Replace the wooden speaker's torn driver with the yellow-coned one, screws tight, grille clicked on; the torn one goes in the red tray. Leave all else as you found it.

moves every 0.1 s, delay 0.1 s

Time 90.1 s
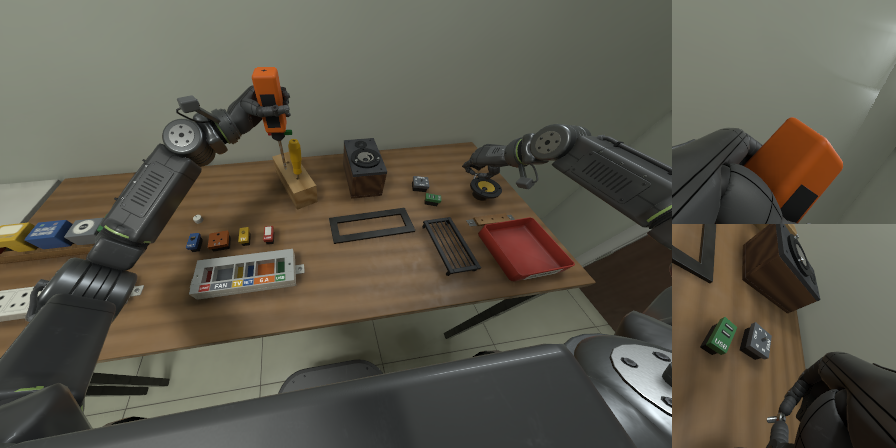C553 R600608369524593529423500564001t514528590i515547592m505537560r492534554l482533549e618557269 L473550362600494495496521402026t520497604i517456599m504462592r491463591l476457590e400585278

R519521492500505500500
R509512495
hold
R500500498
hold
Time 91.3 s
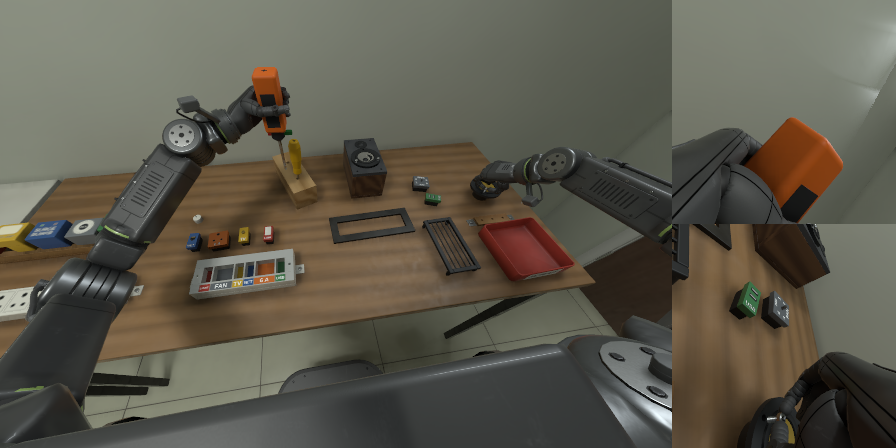C553 R607615367525593527427500568001t514528590i515547592m505537560r492534554l482533549e619558268 L473550362600494495496521402026t520497604i517456599m504462592r491463591l476457590e400585278

hold
R499499499
hold
R499499499501500500500
R499501498502500502500
R499503498504500503500
R500504499
R500503500
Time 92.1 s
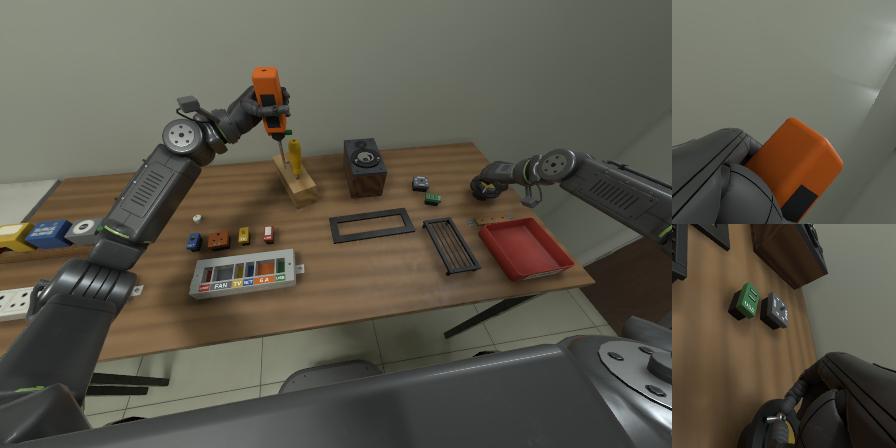C553 R606616367523593529427497568001t514528590i515547592m505537560r492534554l482533549e619558267 L473550362600494495496521402026t520497604i517456599m504462592r491463591l476457590e400585278

R500502502
R499502502
hold
R499501499
hold
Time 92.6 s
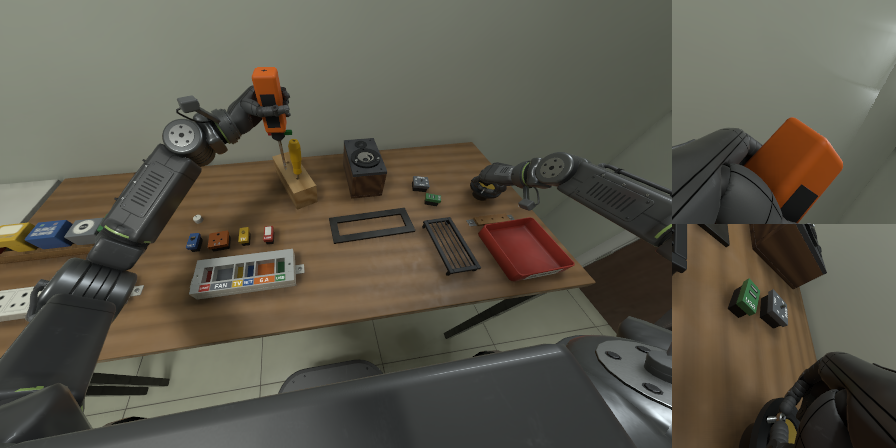C553 R606617368523593530427496568001t514528590i515547592m505537560r492534554l482533549e619559268 L473550362600494495496521402026t520497604i517456599m504462592r491463591l476457590e400585278

hold
hold
R499501499
R499503499
hold
R500501498
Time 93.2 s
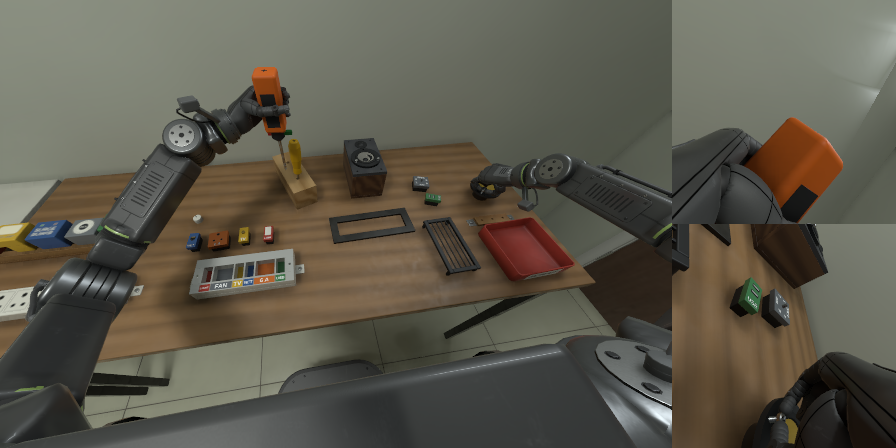C553 R606618368523593530427496568001t514528590i515547592m505537560r492534554l482533549e619559268 L473550362600494495496521402026t520497604i517456599m504462592r491463591l476457590e400585278

hold
hold
hold
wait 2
Rt500499500i500501500
Rt500498500i500502500
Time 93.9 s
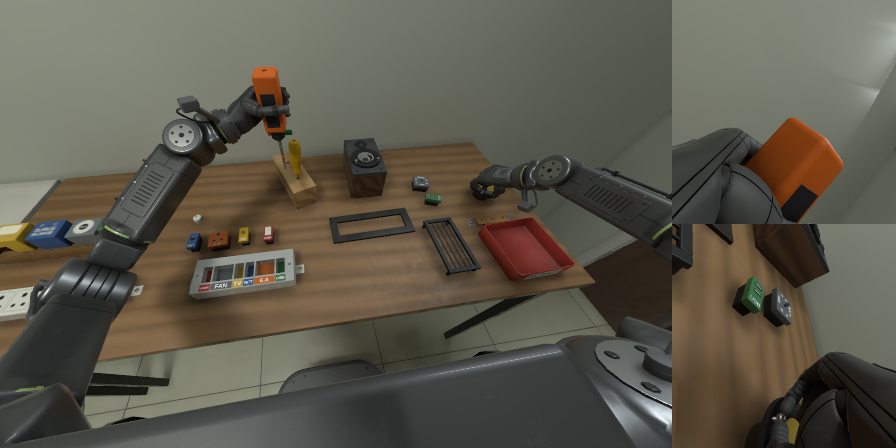C553 R607619367523593530427496568001t514528590i515547592m505537560r492534554l482533549e619559268 L473550362600494495496521402026t520497604i517456599m504462592r491463591l476457590e400585278

Rt500497500i500503500
Rt500497500i500503500
R499499499t500497500i499506500m500500501r500500501l500500501
hold
Rm500500502
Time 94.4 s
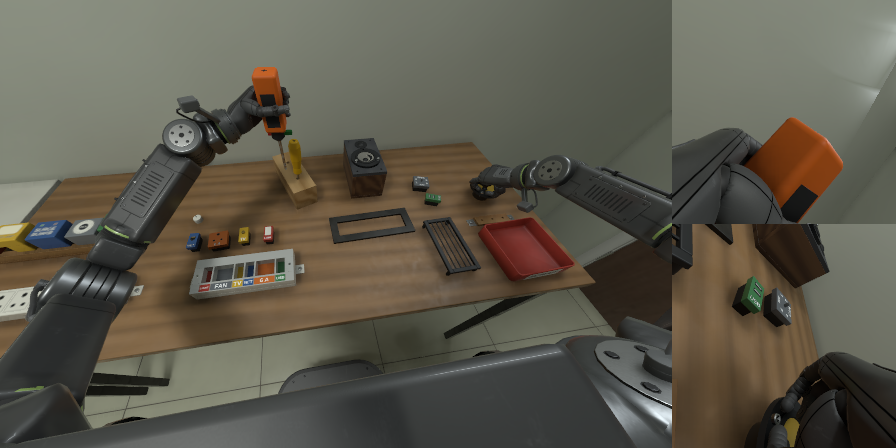C553 R607619368523593530427496568009t514524590i515554592m505537561r492534555l482533549e619559268 L473550362600494495496521402026t520497604i517456599m504462592r491463591l476457590e400585278

Rr500500501
R499497499
R499492499
R495485499
R478478502500501500500
R459474505500502500500
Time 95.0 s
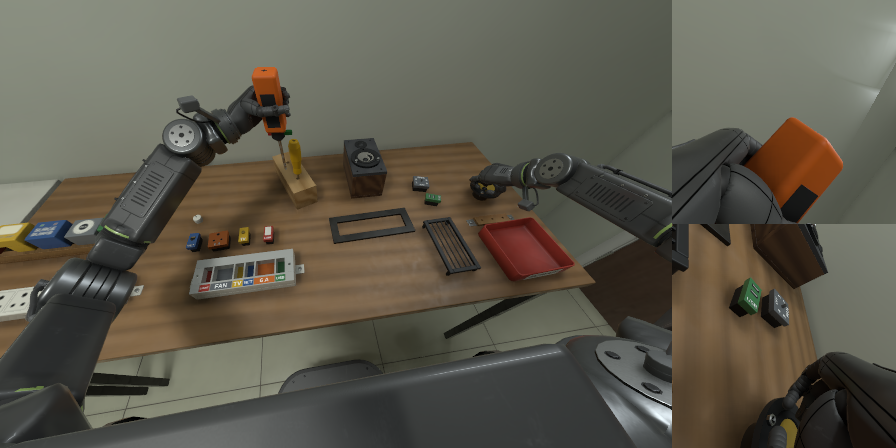C553 R606616368523593530427496568010t514524590i515555592m505537562r492534555l482533550e619558268 L473550362600494495496521402026t520497604i517456599m504462592r491463591l476457590e400585278

R444471508499503500500e494499514
R438471509499503500500e491500520
R436471509500503500500
R435472509500503499500
R435474509500504499500
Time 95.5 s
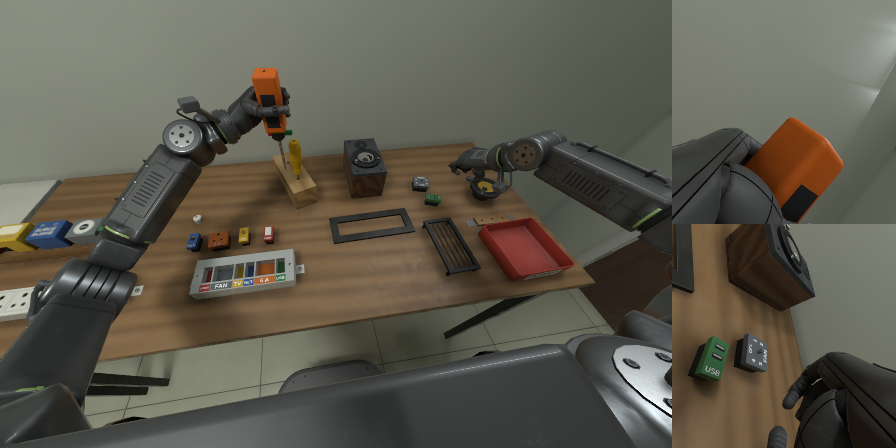C553 R583605372524593528430497571010t514524590i515555592m505537562r492534555l482533550e615559275 L473550362600494495496521402026t520497604i517456599m504462592r491463591l476457590e400585278

R435476510
R434480510500504500500
R433483510499503500500
R433487509499504500500
R432490509500503499500e460505540
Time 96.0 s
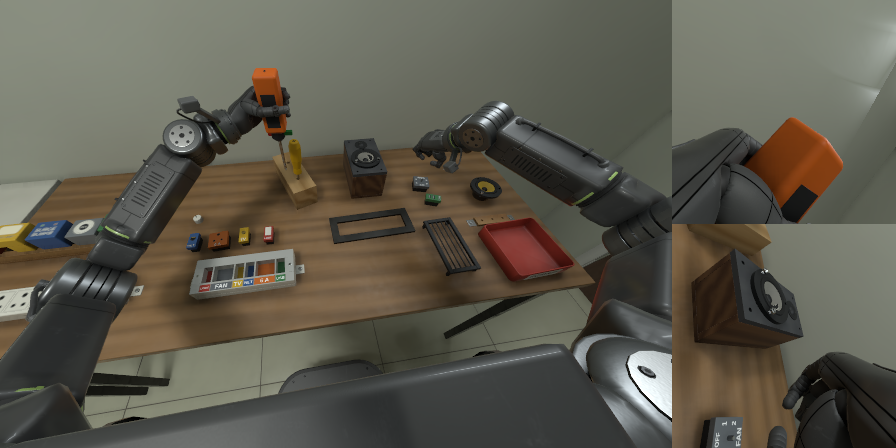C553 R555596376527593526434498575010t514524590i515555592m505537562r492534555l482533550e604562291 L473550362600494495496521402026t520497604i517456599m504462592r491463591l476457590e400585278

R432494509500503499500e456504539
R431496510500503499500e451503538
R431498509500503500500
R434500509500504500500
R445505507
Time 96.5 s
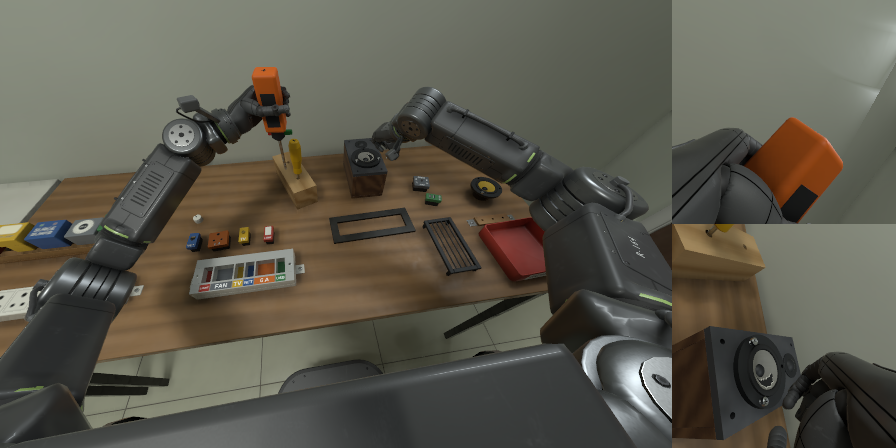C553 R527594381529593524437500578010t514524590i515555592m505537562r492534555l482533550e584564307 L473549362600494495496521402026t520497604i517456599m504462592r491463591l476457590e400585277

R459509505500502500500
R476508502
hold
hold
hold
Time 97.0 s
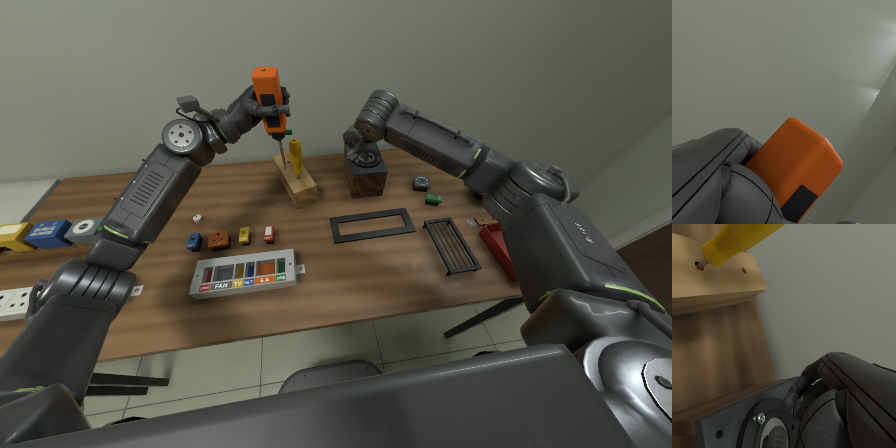C553 R513597383529593523439500580010t514524590i515555592m505537562r492534555l482533550e575565311 L473549362600494495496521402026t520497604i517456599m504462592r491463591l476457590e400585277

hold
hold
hold
R501500498
R502500498
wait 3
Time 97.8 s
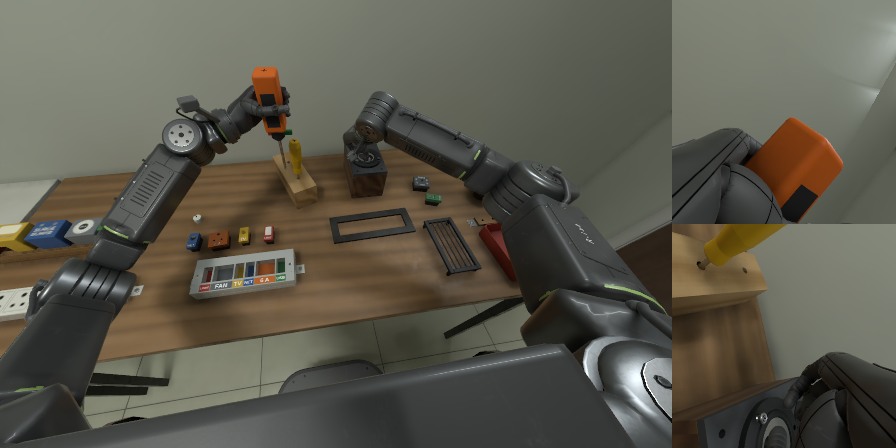C553 R513597383529593523439500579010t514524590i515555592m505537562r492534555l482533550e575565310 L473549362600494495496521402026t520497604i517456599m504462592r491463591l476457590e400585277

R500504499
R500510499
R500513499
R500512499
R500508499
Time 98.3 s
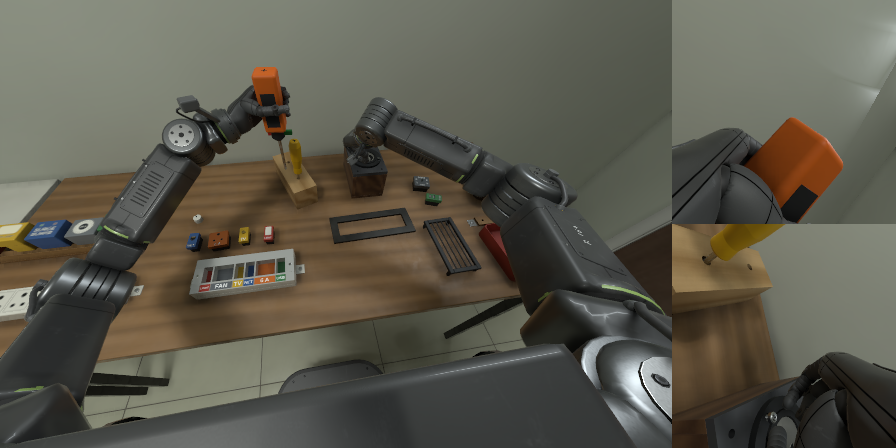C553 R513601383529593523439500579010t514524590i515555592m505537562r492534555l482533550e575567310 L473549362600494495496521402026t520497604i517456599m504462592r491463591l476457590e400585277

hold
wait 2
Rt500502500i500497500
Rt501505500i501495500
hold
Rt500503500i500495500
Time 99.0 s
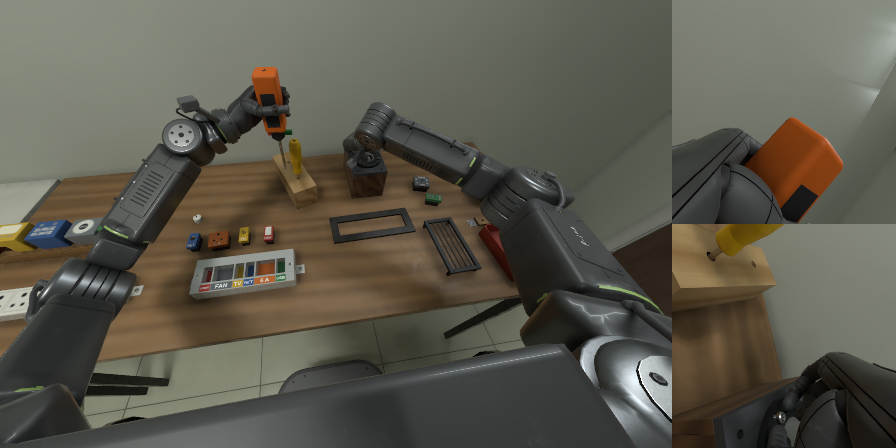C553 R513602383529593523439500579007t514525590i515553592m505537562r492534555l482533550e575568310 L473549362600494495496521402026t520497604i517456599m504462592r491463591l476457590e400585277

Rt500502500i500495500
Rt500496500i501495500
Rt500496500i501495500
Rt500499500i500500499
Rm500500499r500500499
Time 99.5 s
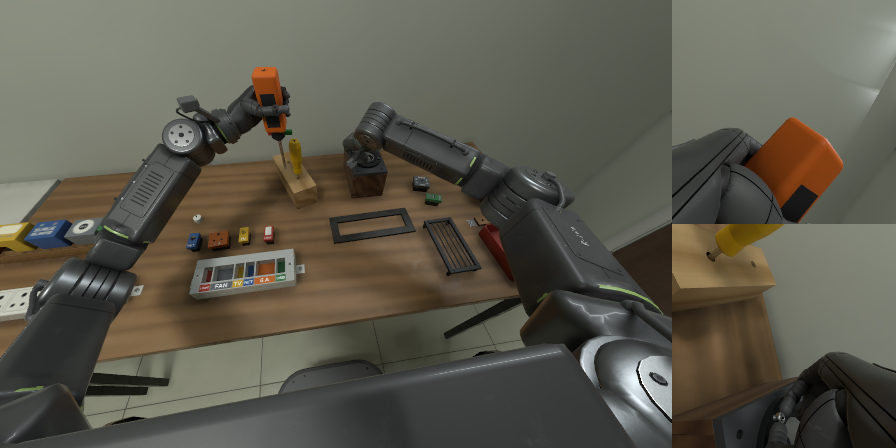C553 R513602383529593523439500579003t515526590i516546592m505537562r492534555l482533550e575568310 L473549362600494495496521402026t520497604i517456599m504462592r491463591l476457590e400585277

Rl501500499
Rt500501500i500499500
Ri500499500m500500499
hold
Rt500501500
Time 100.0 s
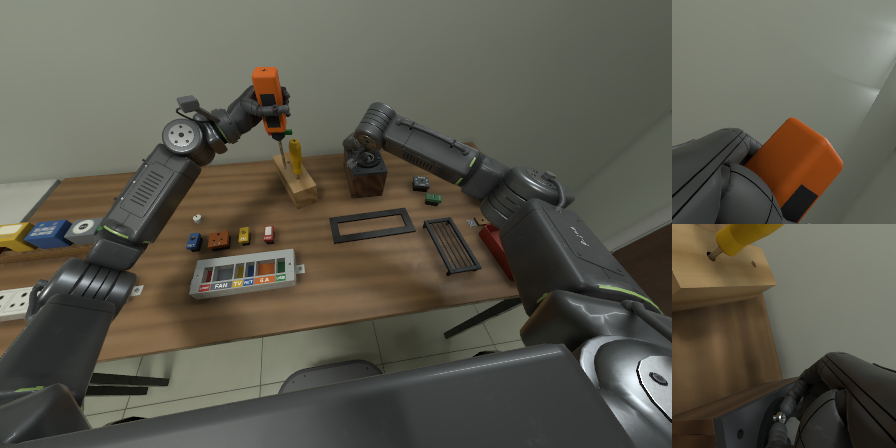C553 R513602383529593523439500579003t515527591i516547591m506537561r492534555l483533549e575568310 L473549362600494495496521402026t520497604i517456599m504462592r491463591l476457590e400585277

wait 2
R500497499i500499500
R500495499
R500493499
R501491498t500502500
R501489498
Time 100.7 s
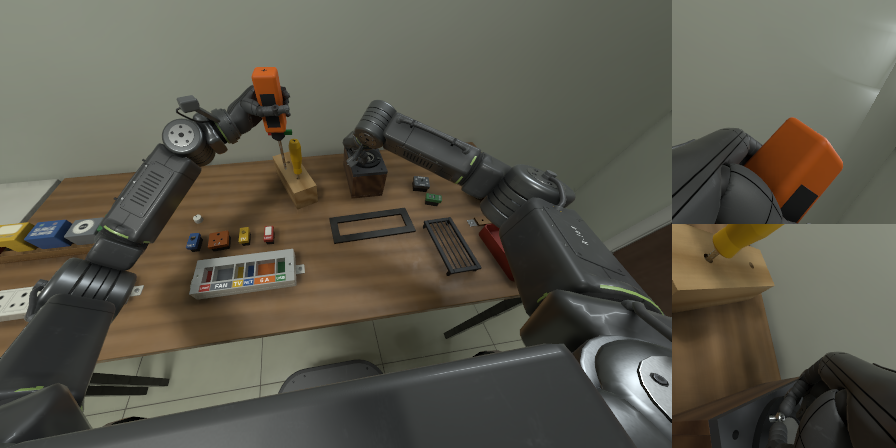C553 R513601383529593523439500579002t515527591i515547592m506537561r492534555l483533549e575567310 L473549362600494495496521402026t520497604i517456599m504462592r491463591l476457590e400585277

R501487499
R500489499t500501499
hold
hold
hold
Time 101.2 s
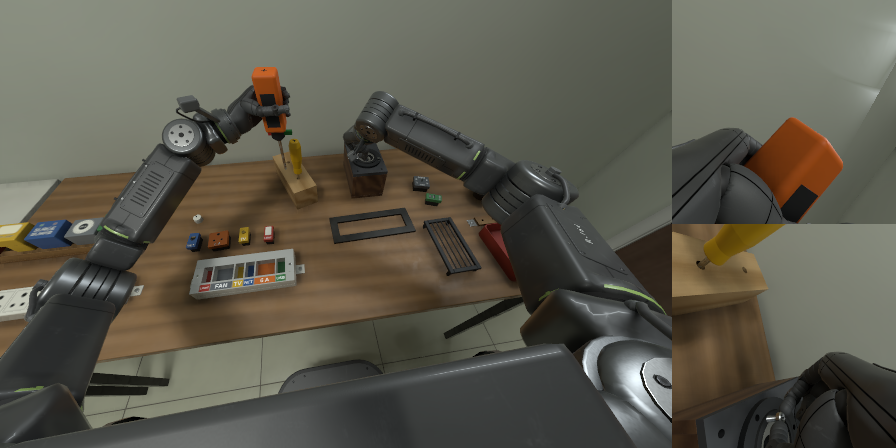C553 R513597383529593523439500579002t514528590i515547592m506537561r492534555l483533549e575566310 L473549362600494495496521402026t520497604i517456599m504462592r491463591l476457590e400585277

hold
R522494497500504500500
R544488494500508500500e529491489
R561484492500511500500e539488484
R566483492500512500500e542480481
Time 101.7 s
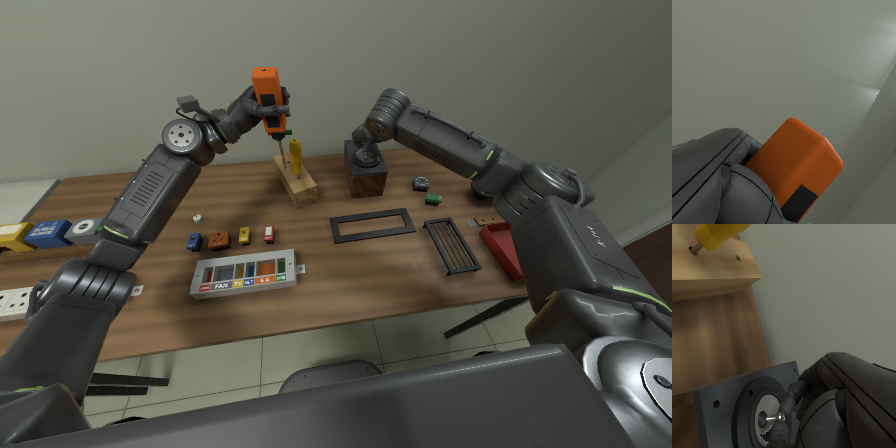C553 R525595382531593521445500584002t514528590i515547592m506537561r492534555l483533549e583564307 L473550362600494495496521402026t520497604i517456599m504462592r491463591l476457590e400585277

R567483492500513500500e540481479
R566484492500513499500i500498499
R565487492499512499500
R564491492499512500500
R564496493500512500500
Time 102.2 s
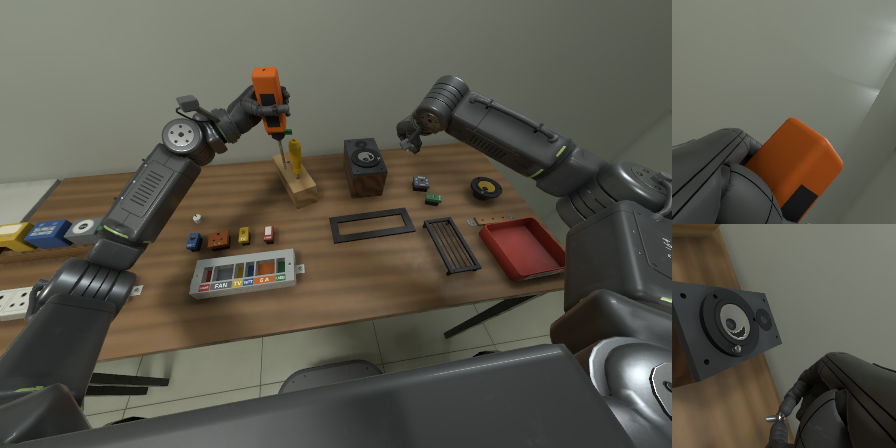C553 R552589379534593515461500592001t514528590i516546591m506537561r492534555l483533549e599558297 L473549362600494495496521402026t520497604i517456599m504462592r491463591l476457590e400585278

R564500492500512500500
R563505492500512499500
R562509492500512499500
R562514492500512499500
R562518493500512500500e517497477
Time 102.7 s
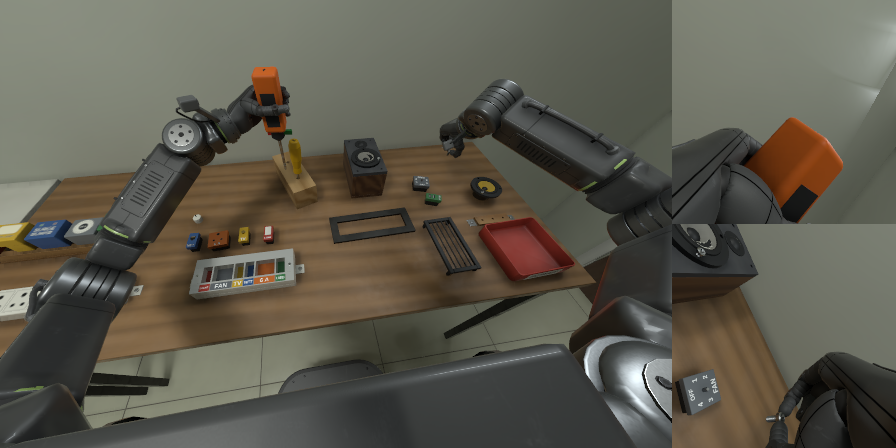C553 R579591376536593509478500597001t514528590i516546591m506537561r492534555l483533549e609557286 L473549362600494495496521402026t520497604i517456599m504462592r491463591l476457590e400585278

R561522493500511500500e514501479
R560525493500511500500e512503480
R560528492500511499500e510504482
R560530492500511499500e508503485
R559530492500511499500e506502488
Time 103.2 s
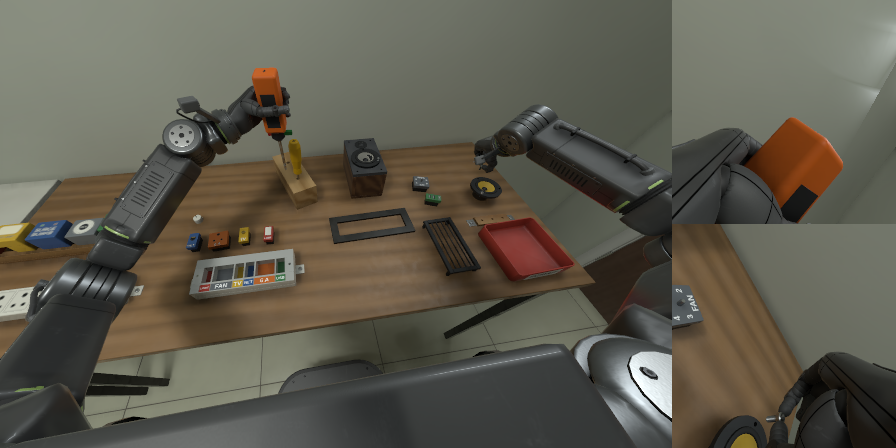C553 R605603373537593502494500600001t514528590i516546591m506537561r492534555l483533549e615558277 L473550362600494495496521402026t520497604i517456599m504462592r491463591l476457590e400585278

R555529493500511500500
R544527494501509500500
R529524495
R515516497501503499500
R506507498500501499500
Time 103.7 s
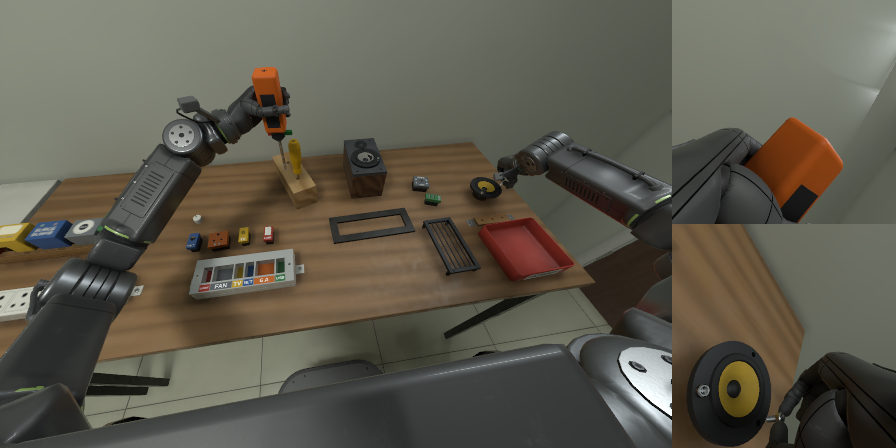C553 R622614371537593498505500600001t514528590i516546591m506537561r492534555l483533549e616559275 L473550362600494495496521402026t520497604i517456599m504462592r491463591l476457590e400585278

hold
R499499499
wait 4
R498498499
hold
R498498499
hold
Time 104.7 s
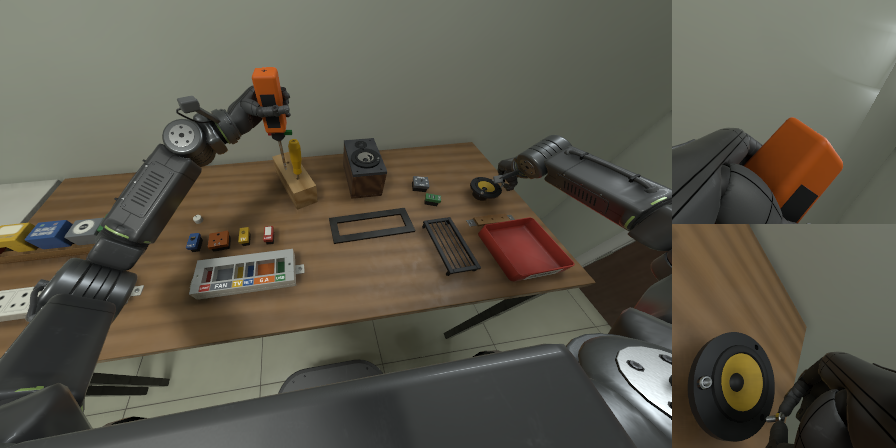C553 R623615371537593498505500600001t514528590i516546591m506537561r492534555l483533549e615560275 L473550362600494495496521402026t520497604i517456599m504462592r491463591l476457590e400585278

hold
R498501498503500501500
R498503498505500503500
R499504499
R501503500
R502501501
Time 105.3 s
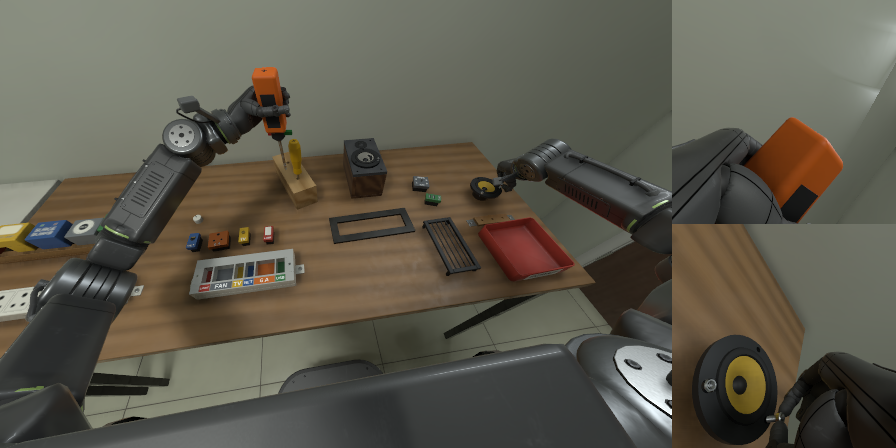C553 R622616371535594502505496600001t514528590i516546591m506537561r492534555l483533549e616560274 L473550362600494495496521402026t520497604i517456599m504462592r491463591l476457590e400585278

R502501501501500500500
R500501500
R500501499
hold
hold
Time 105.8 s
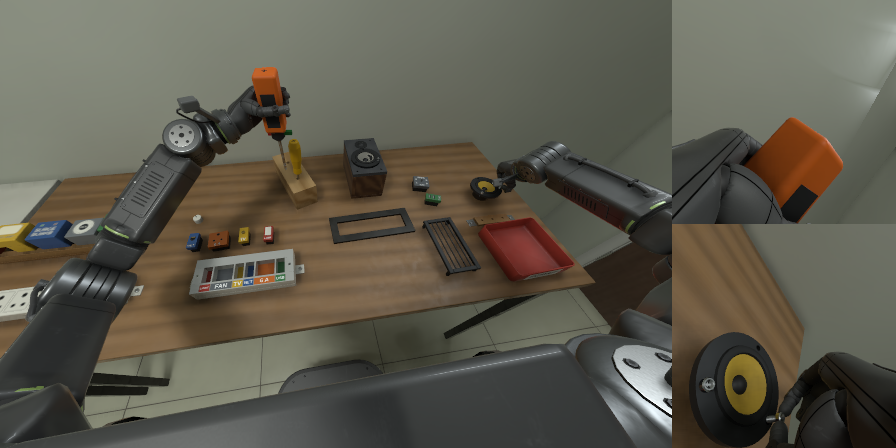C553 R623617372535594503505495600001t514528590i516546591m506537561r492534555l483533549e616560274 L473550362600494495496521402026t520497604i517456599m504462592r491463591l476457590e400585278

hold
R499501498
R498503498
hold
R499501499
hold
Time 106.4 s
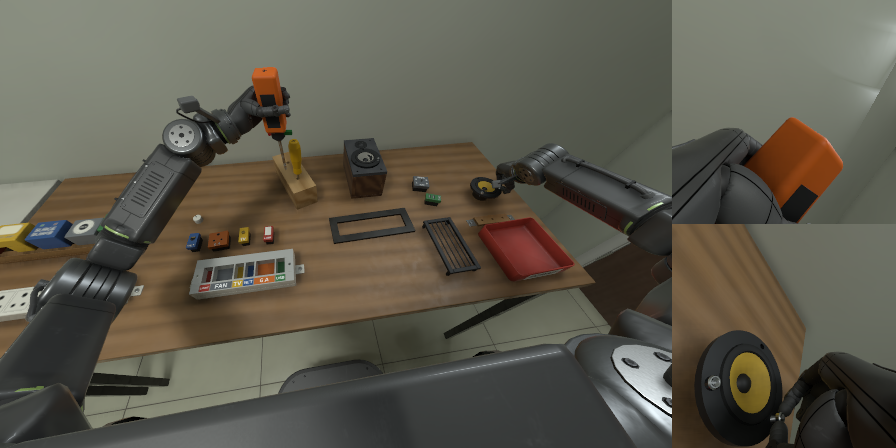C553 R623618371535594503505495600001t514528590i516546591m506537561r492534555l483533549e616560274 L473550362600494495496521402026t520497604i517456599m504462592r491463591l476457590e400585278

hold
hold
Ri500499500
Rt499500500i500499500
Rt500499500i500501500
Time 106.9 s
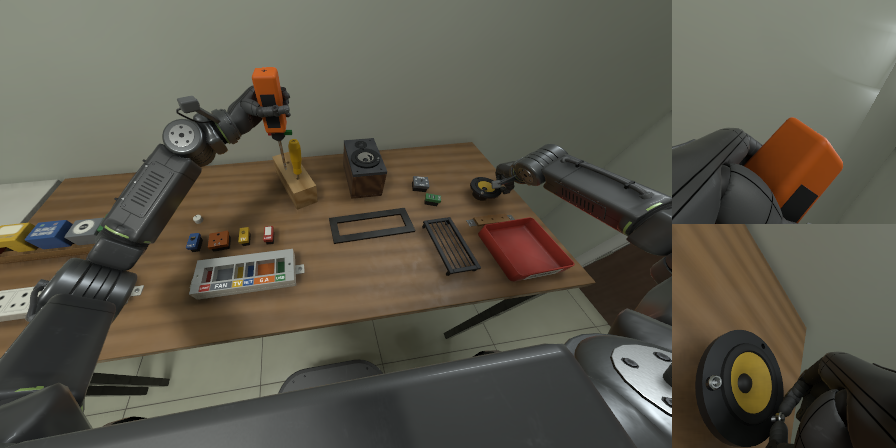C553 R623619372535594503505495600002t514528590i516546592m506537561r492534555l483533549e616560274 L473550362600494495496521402026t520497604i517456599m504462592r491463591l476457590e400585278

Rt500498500i500502500
Rt501497500i500503500
Rt500497500i499503500
Rt500497500i499507500m500500501
Rt500499500r500500501l500500501
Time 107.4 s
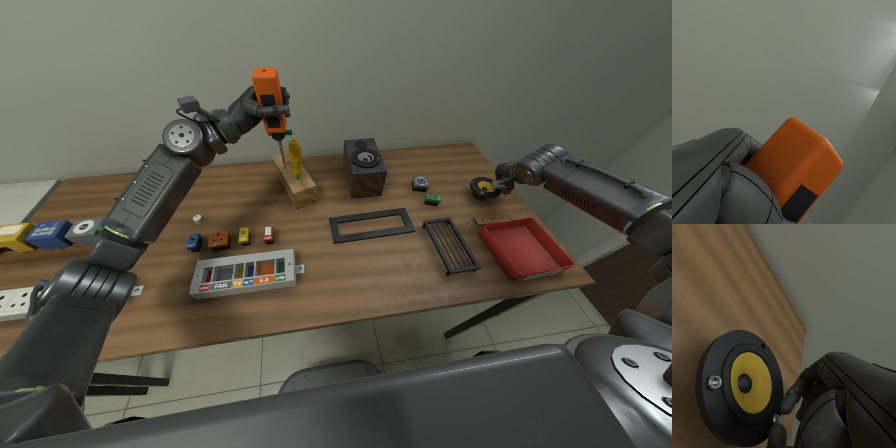C553 R623619372535594503505495600006t514524590i515550592m506537561r492534555l483533549e616560274 L473550362600494495496521402026t520497604i517456599m504462592r491463591l476457590e400585278

hold
hold
R499496498
R499490498
R489483497500501500500m500500501
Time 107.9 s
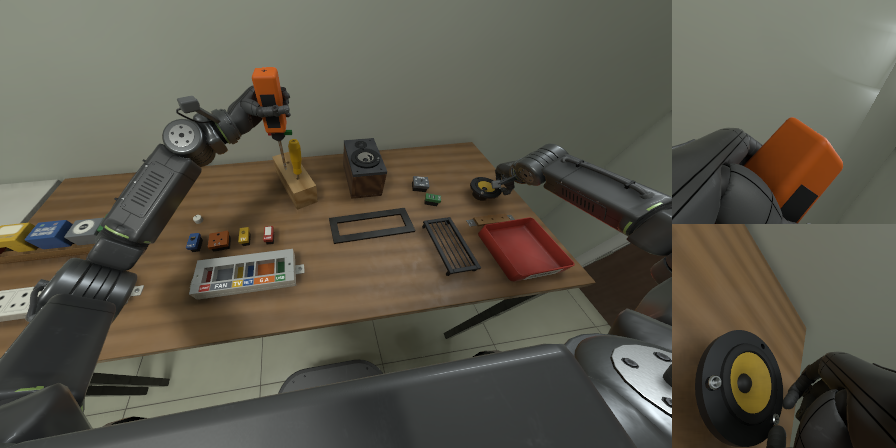C553 R623618371535594502505495600010t514524590i515555592m506537562r492534555l482533550e616560274 L473550362600494495496521402026t520497604i517456599m504462592r491463591l476457590e400585278

R472477494500502500500
R456474491500503501500
R446473489499503501500
R442473489499503502500
R440474489499503502500
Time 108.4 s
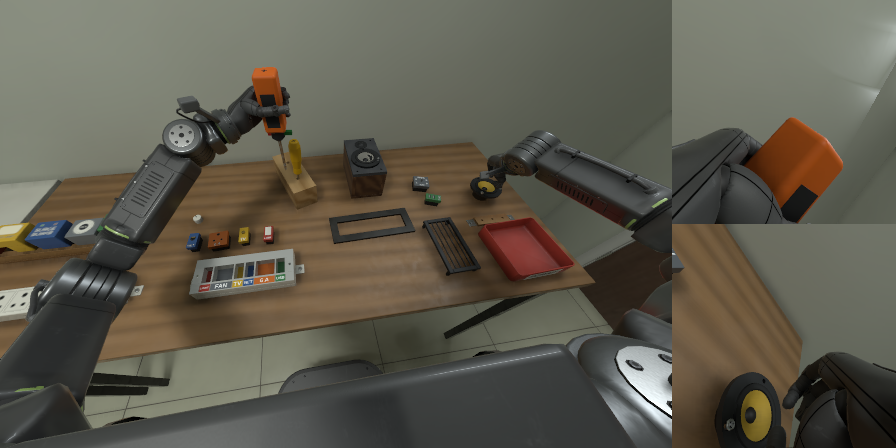C553 R606608369534594501509496600010t514524590i515555592m506537563r492534555l482533550e616559274 L473550362600494495496521402026t520497604i517456599m504462592r491463591l476457590e400585278

R440475490499504502500
R439476492499504501500e486502524
R439479496499504501500e481498531
R438481500499503502500e479480535
R439484504499503502500e475465539
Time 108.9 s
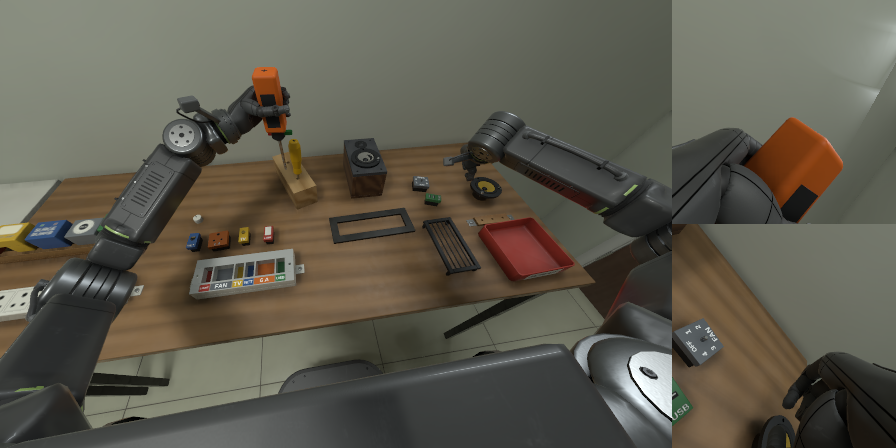C553 R581599366532595498514497599010t514524590i515555592m506537563r492534555l482533550e611558284 L473550362600494495496521402026t520497604i517456599m504462592r491463591l476457590e400585278

R440485507499503502500e469456540 Le501499502
R442488511499504501500e462459541
R442490516500504501500e456466540
R442494520500504501500e448470540
R441497523500504502500e442471537
